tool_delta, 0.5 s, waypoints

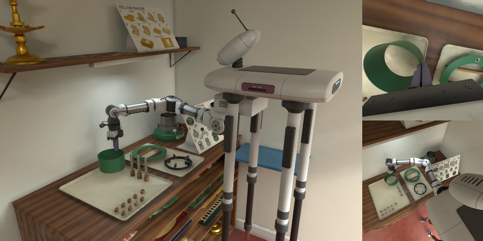R -385 638 1440, 0 100 0, 17 0 99, 2. Base. Camera 1613, -1 31 95, 100 2 0

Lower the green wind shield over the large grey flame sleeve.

R429672433501500520498 B500500500
